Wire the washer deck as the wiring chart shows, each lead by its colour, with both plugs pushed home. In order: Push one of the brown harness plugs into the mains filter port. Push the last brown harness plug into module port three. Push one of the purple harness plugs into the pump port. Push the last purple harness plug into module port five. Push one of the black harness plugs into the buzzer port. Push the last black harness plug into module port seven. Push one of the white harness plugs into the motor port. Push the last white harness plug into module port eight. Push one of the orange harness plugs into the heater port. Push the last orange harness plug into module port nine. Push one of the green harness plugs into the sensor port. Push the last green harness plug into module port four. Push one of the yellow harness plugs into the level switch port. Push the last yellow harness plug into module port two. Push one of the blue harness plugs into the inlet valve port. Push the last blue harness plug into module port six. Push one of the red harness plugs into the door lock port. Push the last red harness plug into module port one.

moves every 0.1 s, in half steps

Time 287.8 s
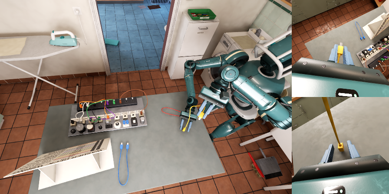C555 R581737337473552419405499531043e601693454 L572644318469582452415500553017e650624309

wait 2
R500500500
hold
R500498500500500500460
R500500500500500500460
R500500500500500500460
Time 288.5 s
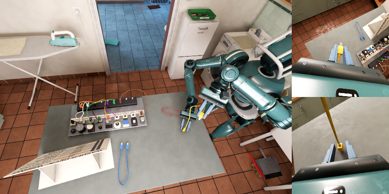C555 R581737337473552419405499531028e601693455 L572644318469582452415500553017e650624309

R500500500500500500468
hold
hold
hold
hold
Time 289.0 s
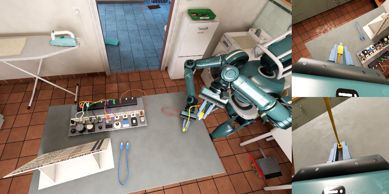C555 R581737337473552419405499531013e601693455 L572644318469582452415500553017e650624309

hold
hold
R500486500 L500488497491498504500
R500472500 L502478496484494509500
R500464500 L503472498481490511500
R500468500e492470503 L502474496483490510500
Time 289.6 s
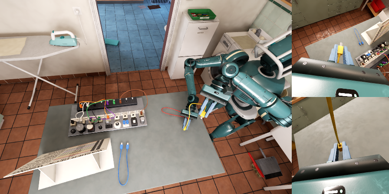C555 R581732337473552419405499531013e600690455 L572640317467575443413500550017e651622311

R500480500 L500484497489494505500
hold
hold
hold
B500499500
B499496501
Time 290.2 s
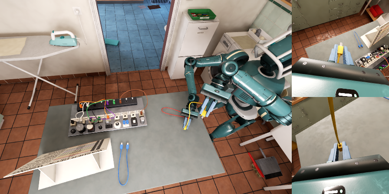C555 R581729337473552419405499531013e599687455 L572638317467572439412500547017e651621312

B497492502
B495487504
B494483505
B494479506
B493476507
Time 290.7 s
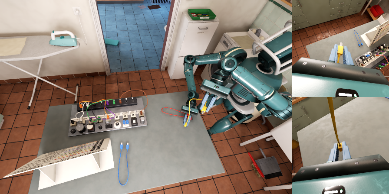C555 R582729343474552419405499530013e599687462 L574638323468572438411500546017e653621319

B491473508
B490470509
B489467510
B489465510
B488463510
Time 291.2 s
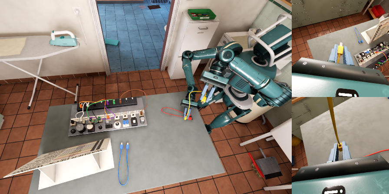C555 R585729358477552418403499526013e597687475 L577638338470572437410500543017e656621335

B488462511
B488462511
B488462511
B488462511
B488463511
